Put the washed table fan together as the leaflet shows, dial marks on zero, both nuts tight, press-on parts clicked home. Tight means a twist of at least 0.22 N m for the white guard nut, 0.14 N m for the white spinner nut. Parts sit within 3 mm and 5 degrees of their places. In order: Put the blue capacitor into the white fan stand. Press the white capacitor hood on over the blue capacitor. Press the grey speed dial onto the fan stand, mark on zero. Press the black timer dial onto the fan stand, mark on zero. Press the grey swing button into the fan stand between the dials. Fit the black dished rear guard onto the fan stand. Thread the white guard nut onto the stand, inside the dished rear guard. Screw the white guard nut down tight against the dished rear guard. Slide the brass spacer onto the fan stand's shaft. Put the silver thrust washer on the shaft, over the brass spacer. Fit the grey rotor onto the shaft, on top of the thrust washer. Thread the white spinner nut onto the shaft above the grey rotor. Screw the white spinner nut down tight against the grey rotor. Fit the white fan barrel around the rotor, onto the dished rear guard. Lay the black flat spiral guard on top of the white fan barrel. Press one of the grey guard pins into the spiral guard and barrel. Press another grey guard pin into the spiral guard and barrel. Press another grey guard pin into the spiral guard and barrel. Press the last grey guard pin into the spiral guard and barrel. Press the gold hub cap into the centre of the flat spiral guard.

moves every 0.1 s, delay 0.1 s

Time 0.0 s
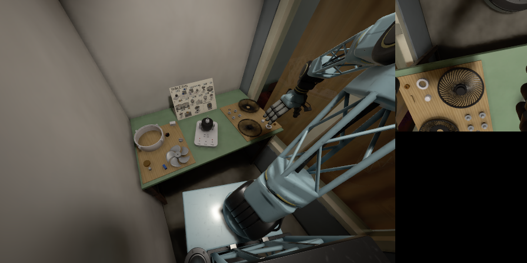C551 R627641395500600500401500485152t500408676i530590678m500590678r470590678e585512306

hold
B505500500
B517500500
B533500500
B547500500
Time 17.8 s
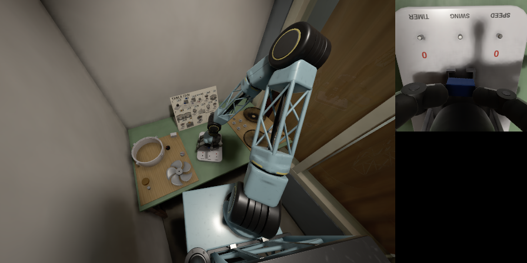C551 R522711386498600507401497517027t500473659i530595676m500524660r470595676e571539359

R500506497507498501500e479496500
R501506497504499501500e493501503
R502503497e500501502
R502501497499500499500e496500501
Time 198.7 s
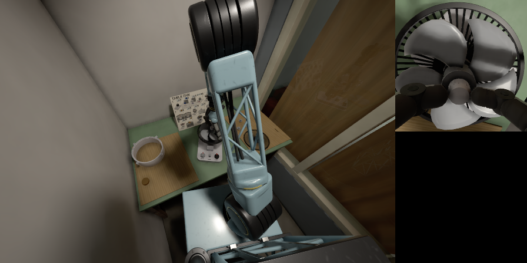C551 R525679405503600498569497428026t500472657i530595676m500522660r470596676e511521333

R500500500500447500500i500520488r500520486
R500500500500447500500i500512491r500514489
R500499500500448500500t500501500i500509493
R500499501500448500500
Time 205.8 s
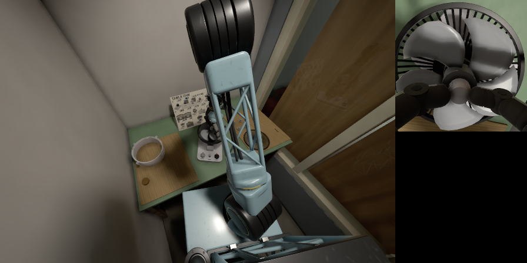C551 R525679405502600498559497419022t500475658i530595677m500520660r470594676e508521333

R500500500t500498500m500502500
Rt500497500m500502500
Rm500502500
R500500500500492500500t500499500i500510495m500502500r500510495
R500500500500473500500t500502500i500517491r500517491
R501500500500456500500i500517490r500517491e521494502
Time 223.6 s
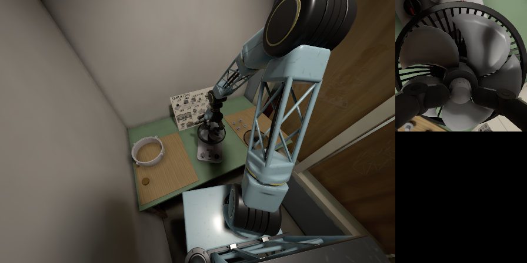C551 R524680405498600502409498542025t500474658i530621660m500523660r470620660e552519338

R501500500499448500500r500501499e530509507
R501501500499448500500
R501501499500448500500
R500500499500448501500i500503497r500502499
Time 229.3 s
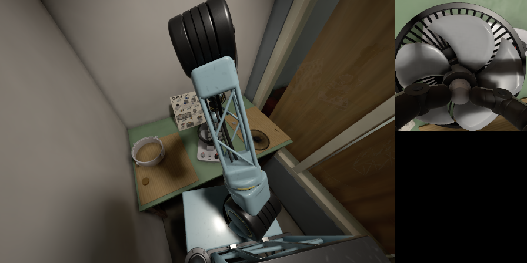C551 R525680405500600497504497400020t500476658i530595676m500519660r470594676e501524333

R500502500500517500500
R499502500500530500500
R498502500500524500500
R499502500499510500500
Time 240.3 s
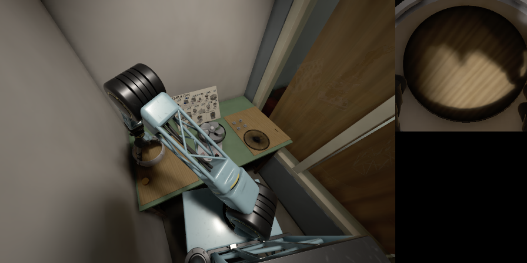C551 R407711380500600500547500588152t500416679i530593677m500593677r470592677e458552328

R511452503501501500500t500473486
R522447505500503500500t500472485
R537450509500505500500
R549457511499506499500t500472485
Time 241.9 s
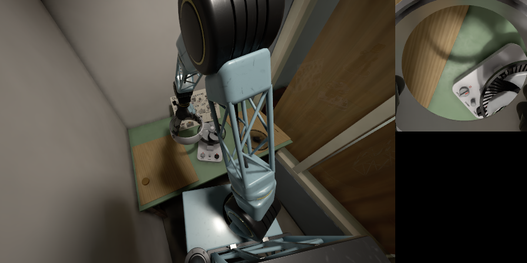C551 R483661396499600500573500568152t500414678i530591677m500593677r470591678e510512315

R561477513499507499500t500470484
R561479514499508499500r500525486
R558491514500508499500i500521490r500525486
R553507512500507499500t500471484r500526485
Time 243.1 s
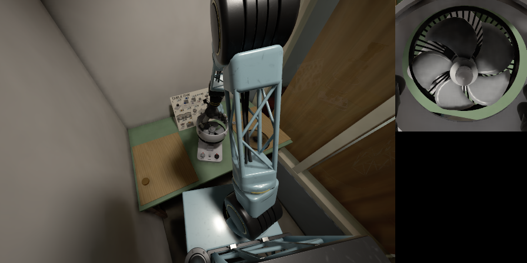C551 R523668405500600500584501554152t500414678i530592677m500593677r470592678e519515326

hold
hold
Rt500467482i500522488
Rr500527485
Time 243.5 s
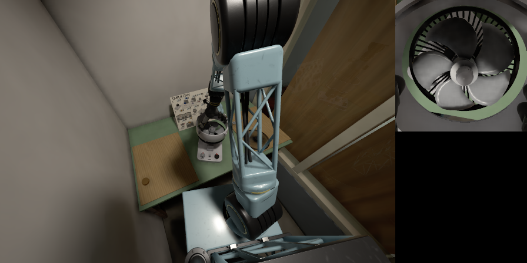C551 R523668405500600500584500554152t500414678i530592677m500593677r470591677e519515326

R500500500
R501507500500501501500t500467480i500523487r500528484
R501514501500501502500r500528484
R501515501t500466480
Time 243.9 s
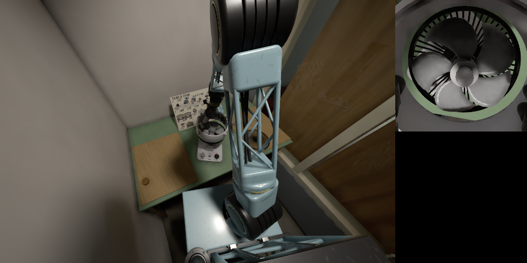C551 R523670405499600500584501554152t500414678i530592677m500593677r470591677e519515326

R500511500i500523487
R500509499
R500508499t500465480r500529484
R500505500t500465479
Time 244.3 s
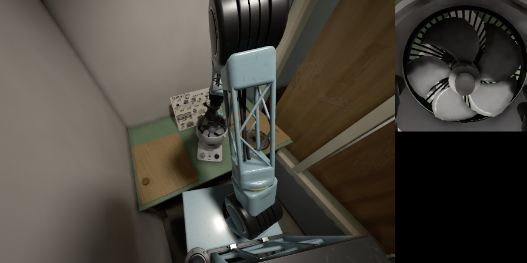C551 R523675405498600500584502554152t500414678i530592677m500593677r470591677e519517331

hold
R499502501r500529482
Rt500464479i500524487r500529482
hold
Rt500465480r500530482
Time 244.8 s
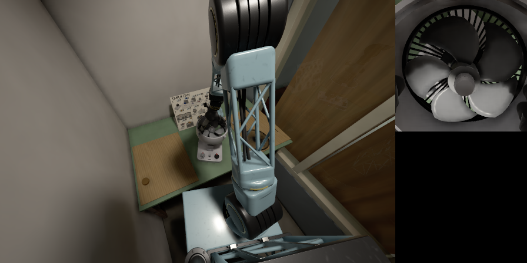C551 R523676405498600500584502554152t500414677i530592677m500593677r470591678e519517331

Ri500524486
R499503501r500530481
R499506501
R499509501i500524486
R499512501t500465480r500530481
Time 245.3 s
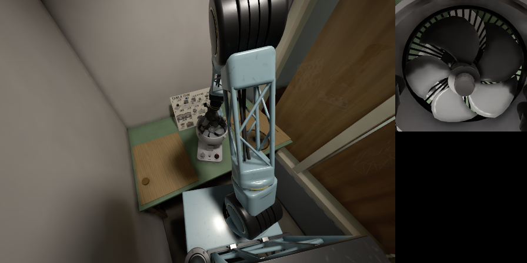C551 R523676405498600500584502554152t500414678i530592677m500593677r470592678e519517332

R500514501
Ri500525485r500531481
R500509500
R500503500
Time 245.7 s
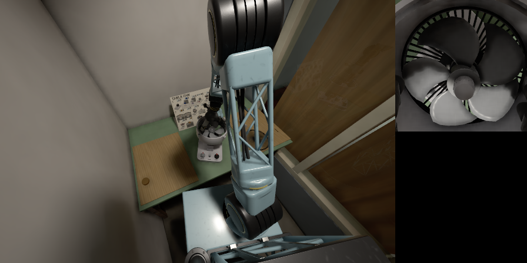C551 R523678405498600500584501554152t500414678i530591678m500593677r470591677e518518333

R500498500
Ri500526485r500532480
R500497500
Ri500527485r500533480
hold
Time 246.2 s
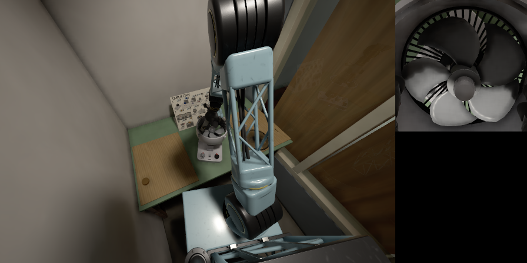C551 R523678405498600500584502554152t500414678i530592677m500593677r470591677e518518332

hold
R500499500t500483491i500508495m500497501r500511494
Rt500495496i500495500m500493501r500496500
R500500500t500498497i500491501m500490501r500491501
Rt500501498m500494500
Rt500503499i500492501m500496500r500493501
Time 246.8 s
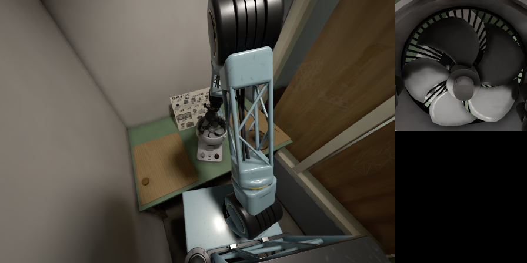C551 R523678405498600500584502554149t500414676i530588677m500586678r470588677e518518332

Rt500503500m500496500r500495501
Ri500499500m500499500r500499500
Rt500513504i500493502m500493502r500492502
Rt500499500i500499500m500499500r500498500
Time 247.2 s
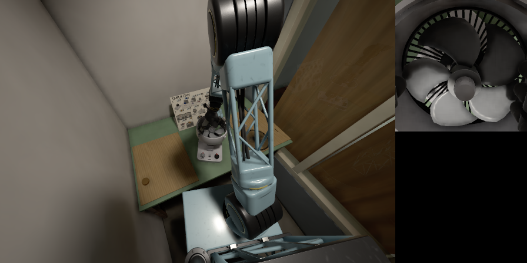C551 R523678405498600500584502554140t500417676i530580678m500581678r470581678e518518332

Rt500502501i500497501m500498501
Rt500511502i500493501m500494501r500494501
Rt500498498i500502499m500501499r500501499
R501499500m500502499r500502499
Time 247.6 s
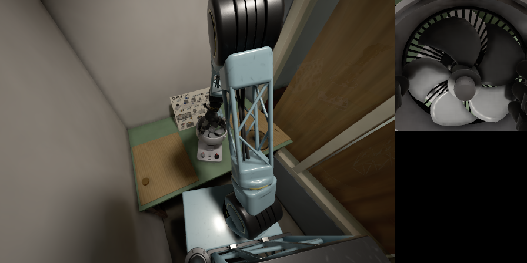C551 R523678405498600500584502554133t500421678i530577679m500578679r470578679e518518332

R501495500i500505499r500504499
R500489500t500496499
R500481500
R500475500
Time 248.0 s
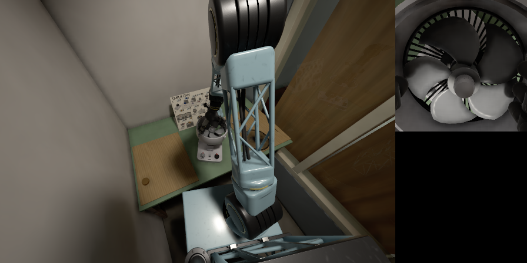C551 R523676405498600500584502554137t500419676i530580678m500579679r470579678e519517331

R500473500
R500477500
R500486500
hold
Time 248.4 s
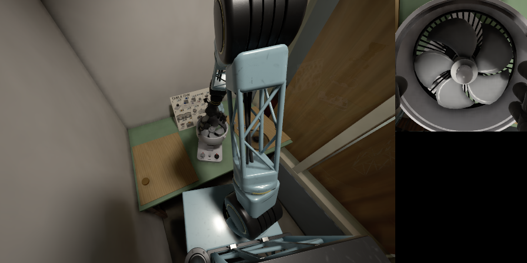C551 R523666405498600500584502554138t500418676i530580678m500579678r470580678e521513324

hold
hold
Rt500499500i500504499m500501500r500504499
Rt500496500i500517496m500504500r500512497
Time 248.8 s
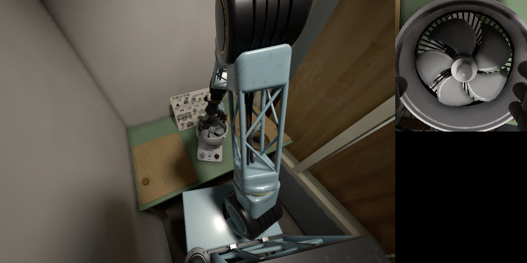C551 R523664405498600500584502554138t500418676i530580678m500579678r470580678e521513323

Rt500492500i500533488m500508500r500531489
Rt500492501i500534485m500509500r500533486
Rt500493500i500523487m500507500r500532483
Ri500515489
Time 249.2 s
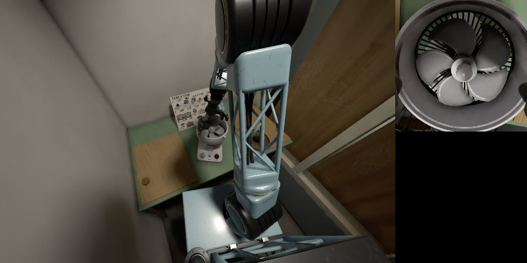C551 R523664405498600500584502554152t500410676i530613666m500589678r470610667e521513323

Ri500509492m500501500r500510492
hold
Ri500503497m500499500
R501491501t500504500m500496500
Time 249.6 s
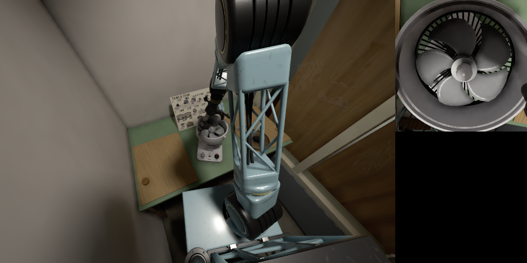C551 R523664405498600500584502554152t500407676i530623658m500591678r470624657e521513323

R504479501t500508500m500492500
R513474501t500510500m500490500
R523479501500501500500t500510499m500490499
R531489503500502499500t500509499m500490499
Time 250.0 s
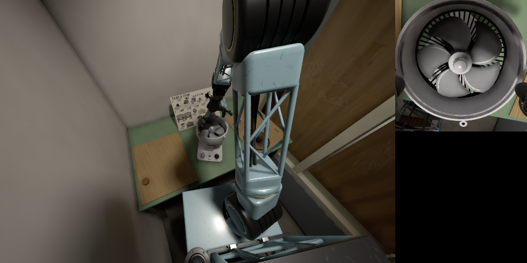C551 R527657405498600500584502554141t500416676i530624657m500581679r470624657e523511319

R535500503500503499500t500508499m500490499
R536507503500503499500t500507500m500489500
R537509503t500507500m500489500
R536509503500502499500t500507500m500489500
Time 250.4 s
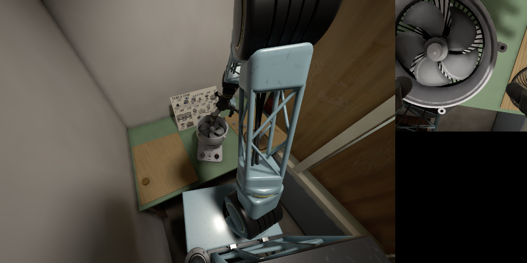C551 R541657406499600501586501550120t500425676i530624657m500568678r470624657e527510320

R536509502500502499500t500507500m500488500
R536510502501503499500t500508500m500488500
R537510503501503499500t500508500m500488501
R536510503t500509500m500488497
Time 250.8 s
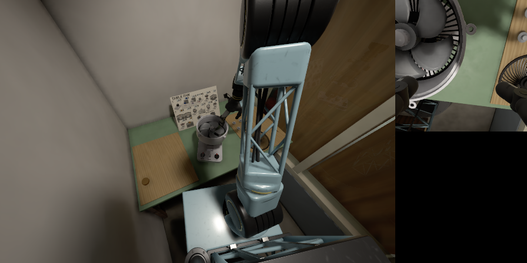C551 R556661407500600501588500547098t500433676i530624657m500554678r470624657e531512325

R536509503500502499500t500509500m500488492
R536509503500503499500t500509500m500488487
R536510502500503499500t500510500m500490485
R536510502501502499500t500510500m500497493
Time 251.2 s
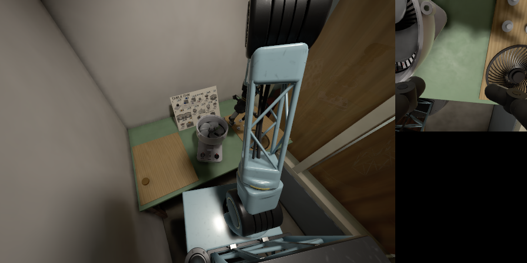C551 R571665409500600501590499544073t500442676i530624657m500538668r470624657e535515331

R536510502501502498500t500510496m500497494
R536509503501502498500t500510492m500497498
R536509503500503499500t500511487
R536510503500503499500t500511484m500498499
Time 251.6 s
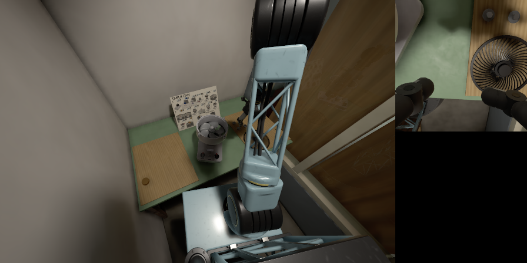C551 R586669410502600501591498542055t500455672i530624657m500533661r470624657e541518337

R536510503t500504492
R535512502501502499500t500502495
R535513502501502499500t500500498
R534516503500503499500t500502498
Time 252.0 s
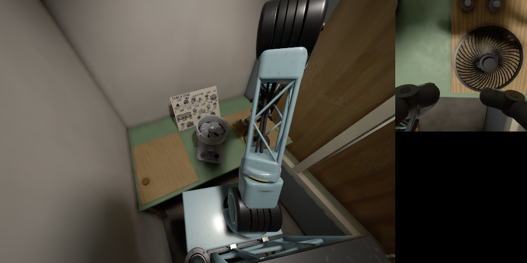C551 R600673411503600501592497539046t500463659i530624657m500532660r470624657e547522343

R531519503500502499500t500502500
R528524502501502499500t500502502i500498502m500495498r500498502
R526527501501502499500t500501500i500501500m500500501r500501500
R522529501i500500501m500498500r500500501
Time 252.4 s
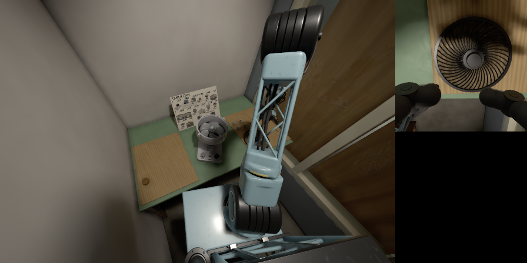C551 R613682411503600501593496536042t500465659i530624657m500530659r470624658e555528351

R519531502500501499500i500501499m500503501r500501499
R514534501t500501500m500502500
R511535501501501499500i500501499r500501499
R507535501i500503498r500504496
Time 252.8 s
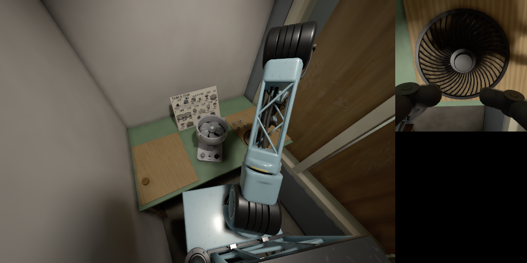C551 R620695412504600501594496535043t500465658i530621660m500532660r470621660e562537359

R504534500
R501529500
R500521499
R500510500
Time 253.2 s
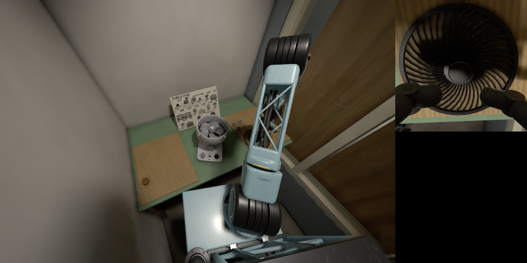C551 R622709412505600501594495534043t500466658i530624657m500532660r470622659e567545365

R499504499
hold
hold
hold
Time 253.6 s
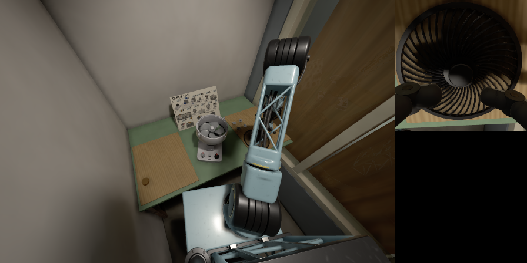C551 R622710412505600502594495534043t500466658i530625657m500532660r470622659e568546367

R501510501
R502520502
R502523501
R501518500
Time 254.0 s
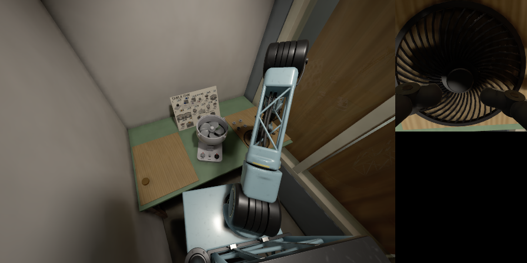C551 R622716413505600501594495534043t500466658i530625657m500532660r470622659e570549368

R500514500
R500512501
R499508500
hold
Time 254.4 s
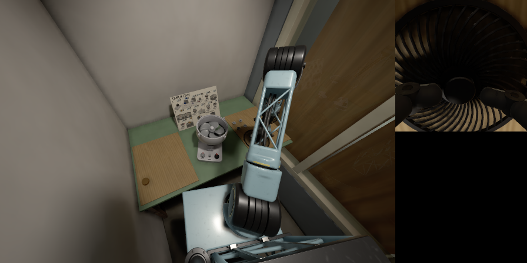C551 R622722413505600501594495534043t500466658i530625657m500532660r470622659e572554371

hold
Rt500503500m500498500r500503498
Rt500506500m500495500
Rt500509500m500491500
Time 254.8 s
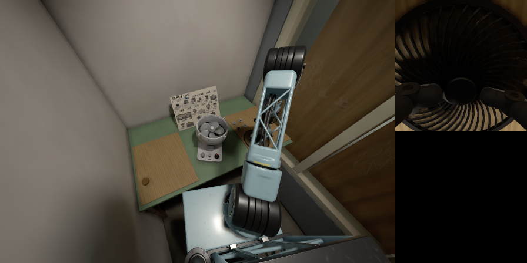C551 R622722413505600502594495534041t500467658i530625657m500532660r470623658e572554371

Rt500511500m500489500
Rt500499499m500499499
Rt500501498i500497503m500495497r500497503
Rt500501497i500493506m500494496r500493506
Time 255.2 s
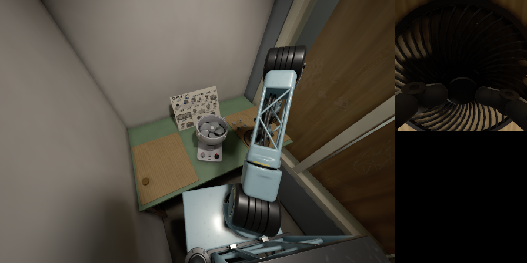C551 R622721413505600502594495534032t500472659i530625657m500527661r470624657e572554371

Rt500504498i500493506m500493497
Ri500492506r500492506
Rt500505498i500492506m500492497r500492506
Rt500506498i500492506m500491497r500492506
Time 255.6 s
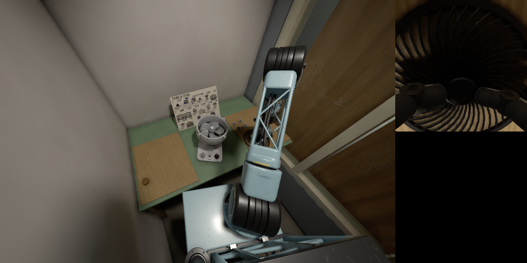C551 R622722413505600502594495534032t500471658i530617664m500526660r470616664e573554371

R500499500i500492505m500490496r500492505
R500496500t500507498i500492505m500489496r500492505
R500489500t500507497i500493505m500488495r500493504
R499474500t500508497i500492505r500492505e486484492
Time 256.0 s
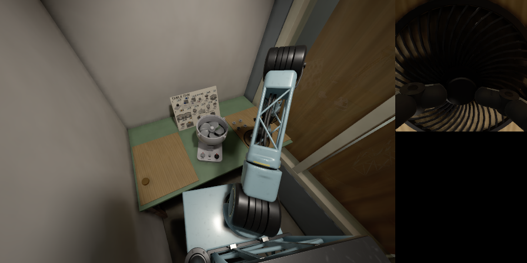C551 R622721412505600502594495534031t500471658i530607670m500526660r470607670e572554371

R498458500r500492504e479474485
R493443500i500498501e474465477
R488435498i500498501m500487495r500496502e470460471
R480434498499501500500i500498501r500496502e466460468
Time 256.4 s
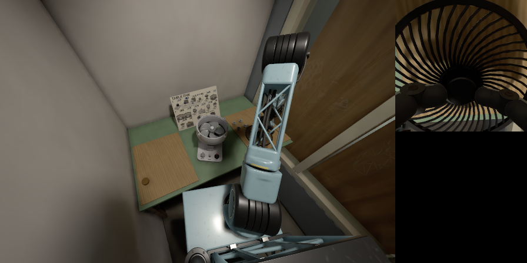C551 R620702413505600502594495534031t500472658i530601674m500526660r470598675e565544365

R472436498499502500500
R462442497499502500500
R455447496499502500500
R447455495499503500500
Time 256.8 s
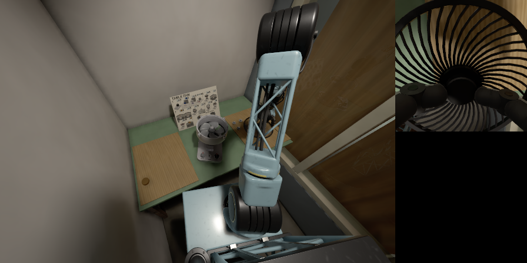C551 R608677412505600503595494532031t500472658i530599675m500526661r470595676e551528350

R442462496499504500500
R436470495499504500500
R433477495499503500500
R432482495499503500500
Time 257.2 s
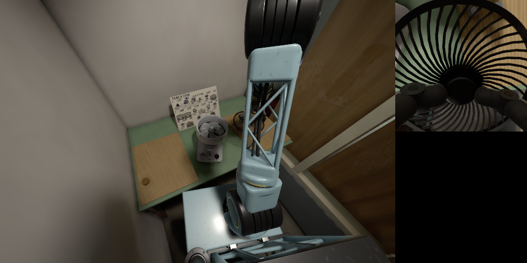C551 R584662410506600502596494526031t500472658i530599675m500526661r470595676e537517335

R431486495499504501500
R430487495499504501500
R430488494499504501500
R431487494499504500500
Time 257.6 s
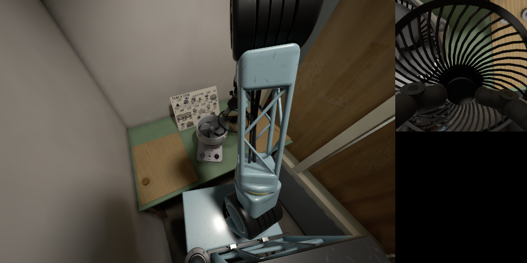C551 R555656408506600502598494521031t500472658i530599675m500526661r470595676e526512324

R433489494499504501500
R440498496500503501500
R451509497500502501500
R471519498
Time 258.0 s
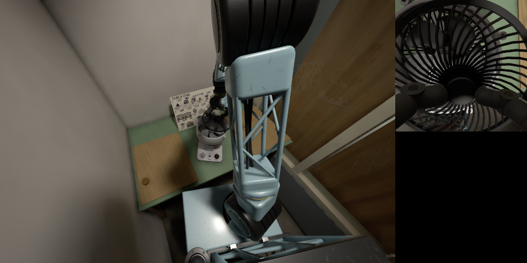C551 R529654406506600501599494516031t500472658i530599675m500526661r470595676e518511316

R489522499
R500516499
R502506500
hold
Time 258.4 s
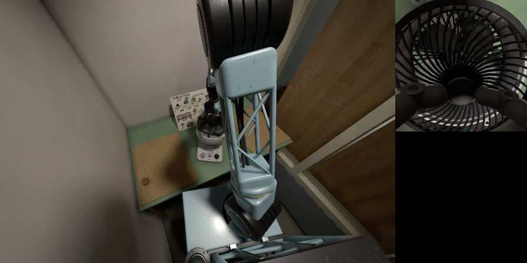C551 R524661405505600501599495516031t500472658i530599675m500526661r470595676e513513319

hold
hold
R499508500
R499516500500501500500
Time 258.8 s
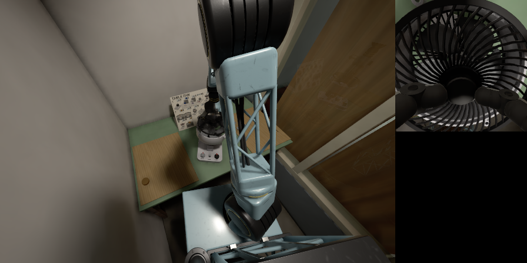C551 R524661405505600501599495516031t500472658i530599675m500526661r470595676e514513320

R499518500
R500514500
R501510499
R501510500
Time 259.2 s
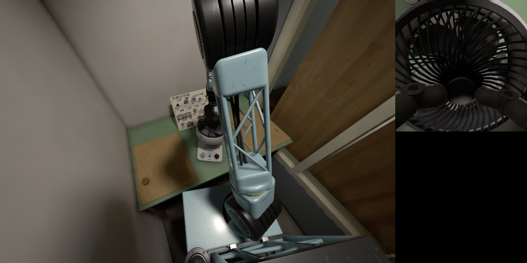C551 R524668405505600501599495515031t500472658i530599675m500526661r470595676e512516324

hold
R500504500
R500504500
hold
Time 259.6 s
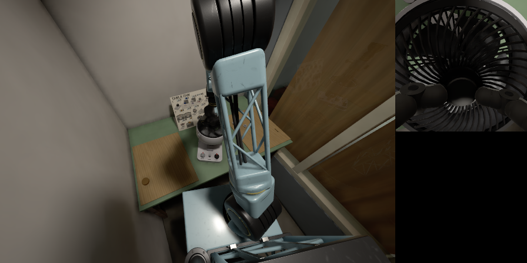C551 R524669405505600501599495515031t500472658i530599675m500527660r470595676e511516325

hold
R500501500
R500498500
R500497500
R500496500
R500499500
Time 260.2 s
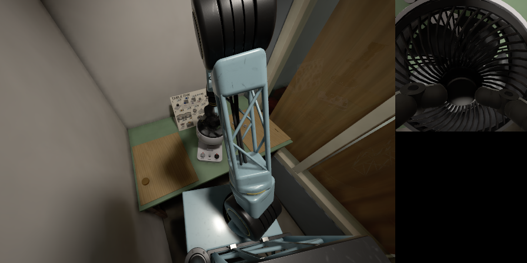C551 R524668405505600501599495515031t500472658i530599675m500526661r470595676e511516324

R500503500
R500506500
R500506500
hold
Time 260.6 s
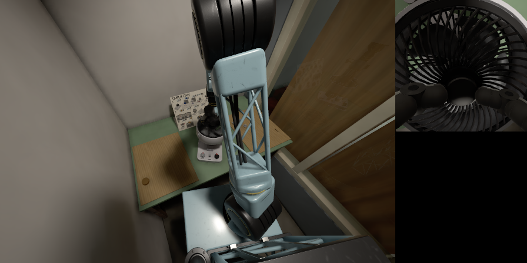C551 R524669405505600501599495515031t500472658i530599675m500527661r470595676e511516325

hold
hold
R500501500
R500498500
R500497500t500507498i500499500m500486494
